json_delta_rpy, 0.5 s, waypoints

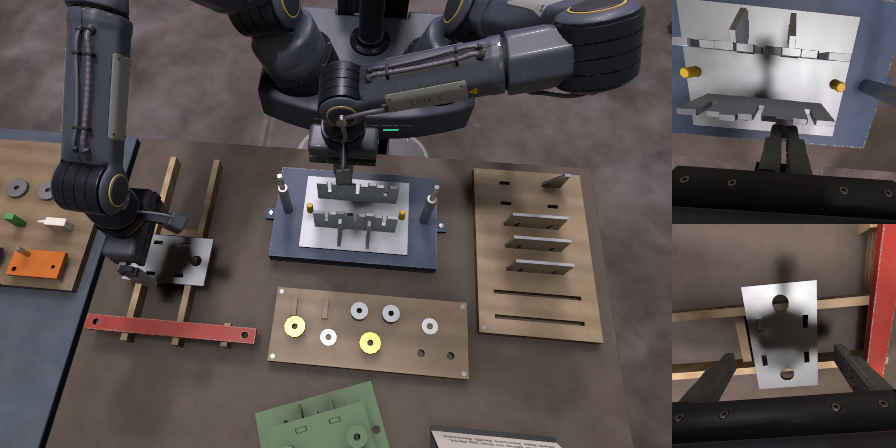R 517 -335 69, 0 0 -100, 100 0 0, 108. L 344 -26 71, 0 0 -100, 1 -100 0, 5. Base. Camera 765 11 801, -40 -5 -91, -10 100 -2

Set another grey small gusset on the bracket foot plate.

{"right": {"position": {"x": 0.1, "y": -0.2, "z": -0.2}}, "left": {"position": {"x": 2.8, "y": 0.9, "z": -10.9}, "rotation": {"roll": -0.5, "pitch": -0.2, "yaw": -0.5}, "grip": 0.00}, "base": {"forward": 0.1, "left": 0.1, "turn_left": 0.0}}
